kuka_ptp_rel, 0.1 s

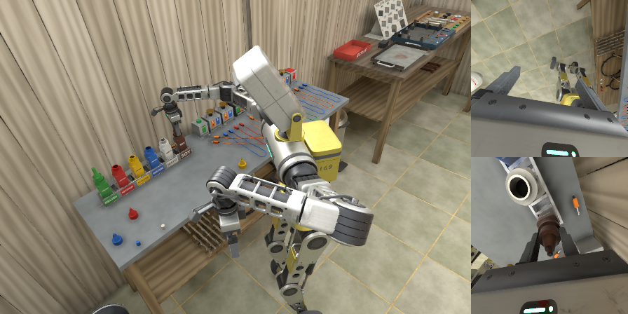R joints 81 66 -77 65 84 -94 -20, 471 -521 161, 0 -1 -100, 31 -95 0, 39. L joints 3 122 22 118 130 -94 35, 303 317 361, 0 0 -100, 0 -100 0, 110. Torso joints 476. Base. Camera 315 844 1095, -7 -75 -65, -98 17 -9

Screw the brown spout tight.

R: PTP_REL {A1 -0.51, A2 -0.07, A3 0.82, A4 -0.09, A5 -0.20, A6 -0.14, A7 10.92}
R: GRIP(28.9)
L: PTP_REL {A1 -0.06, A2 0.07, A3 0.06, A4 -0.08, A5 0.05, A6 -0.01, A7 -0.03}
